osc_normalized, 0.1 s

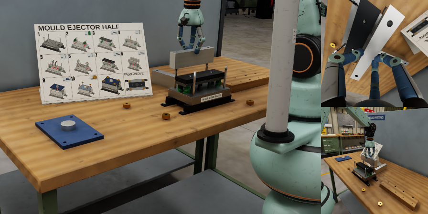R 467 8 1098, 1 -3 -100, 100 0 1, 16, tips 0 -35 146, 5 4 145, -4 4 145. Base. Camera -540 973 1380, 72 -60 -35, -63 -78 4

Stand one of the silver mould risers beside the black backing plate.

[0.004, 0.002, -0.056, 0.000, 0.000, 0.000, 0.61, 0.000, 0.000, 0.000, 0.000, 0.000, 0.000, 0.000, 0.000, 0.000, 0.000, 0.000, 0.000]
